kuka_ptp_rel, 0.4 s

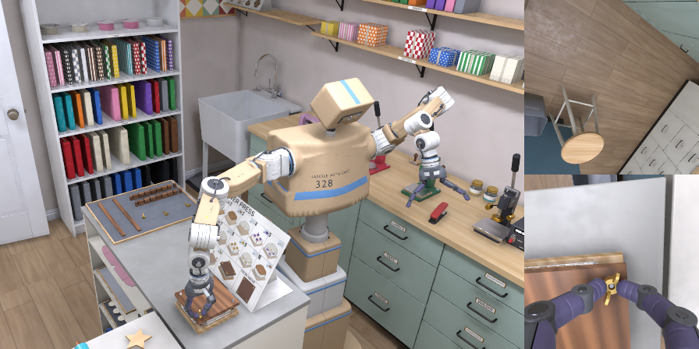R joints 98 72 -110 49 -82 10 156, 306 -666 938, 0 0 -100, 3 -100 0, 8, tips 0 -13 145, 0 12 145. L joints 147 22 -116 113 -71 22 37, 419 205 1192, 41 7 -91, 68 63 36, 126, tips 0 101 127, 0 -100 130. Torso joints 548. Base. Camera 1305 -1050 2031, -76 44 -48, 48 88 5

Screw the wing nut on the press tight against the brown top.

R: PTP_REL {A1 -1.01, A2 -0.32, A3 1.51, A4 -1.08, A5 -0.44, A6 -0.37, A7 7.26}
R: GRIP(0.0)
R: SET_thumb({thumb_x 0.0, thumb_y -7.0, thumb_z 3.7})
R: SET_index({index_x 0.0, index_y 11.9, index_z 7.1})
L: PTP_REL {A1 -0.08, A2 -0.10, A3 -0.02, A4 -0.11, A5 0.02, A6 -0.02, A7 -0.01}
